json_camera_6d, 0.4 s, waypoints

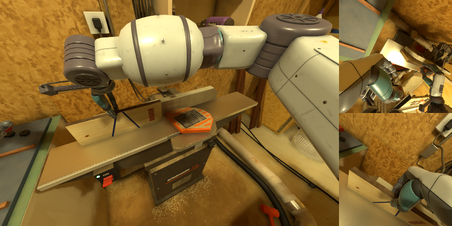R -240 -6 475, 6 74 67, -44 -58 69, 13, tips 21 37 153, 31 70 154, 6 70 154. L -454 9 281, 100 0 0, 0 -76 -65, 50, tips 22 -23 153, 30 -93 155, 5 -93 154. Base. Head 0 40. Camera 1260, 0 -77 -64
{"right": {"position": [-0.240, -0.006, 0.475], "rotation": [-0.895, 0.337, -0.292, -0.442, -0.578, 0.686], "gripper": 0.013, "thumb": [0.021, 0.037, 0.153], "index": [0.031, 0.070, 0.154], "middle": [0.006, 0.070, 0.154]}, "left": {"position": [-0.454, 0.009, 0.281], "rotation": [-0.004, -0.649, 0.761, 0.003, -0.761, -0.649], "gripper": 0.050, "thumb": [0.022, -0.023, 0.153], "index": [0.030, -0.093, 0.155], "middle": [0.005, -0.093, 0.154]}, "base": [0.000, 0.000, 0.000], "head": [-0.001, 0.699]}

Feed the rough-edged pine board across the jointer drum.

{"right": {"position": [-0.261, 0.017, 0.449], "rotation": [-0.895, 0.337, -0.292, -0.441, -0.578, 0.687], "gripper": 0.000, "thumb": [0.028, 0.074, 0.139], "index": [0.029, 0.049, 0.145], "middle": [0.006, 0.059, 0.149]}, "left": {"position": [-0.455, 0.009, 0.281], "rotation": [-0.004, -0.649, 0.761, 0.002, -0.761, -0.649], "gripper": 0.050, "thumb": [0.022, -0.023, 0.153], "index": [0.030, -0.093, 0.154], "middle": [0.005, -0.093, 0.154]}, "base": [0.000, 0.000, 0.000], "head": [-0.002, 0.699]}
